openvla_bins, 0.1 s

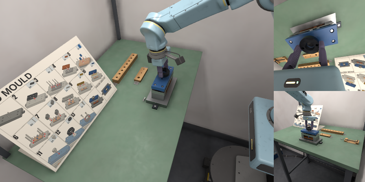R 101 -72 681, 21 74 64, -46 65 -60, 51. Camera 570, -6 -70 -71

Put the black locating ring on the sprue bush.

128 129 129 128 128 128 146
